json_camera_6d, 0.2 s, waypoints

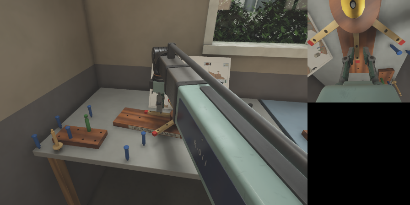R 30 20 756, 0 87 49, -26 47 -84, 26. Base. Camera 494, 0 -87 -49
{"arm": {"position": [0.030, 0.020, 0.756], "rotation": [0.967, 0.126, -0.222, -0.255, 0.471, -0.844], "gripper": 0.026}, "base": [0.000, 0.000, 0.000]}

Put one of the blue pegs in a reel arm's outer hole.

{"arm": {"position": [-0.016, 0.053, 0.672], "rotation": [0.927, -0.183, 0.326, 0.374, 0.454, -0.809], "gripper": 0.030}, "base": [0.000, 0.000, 0.000]}
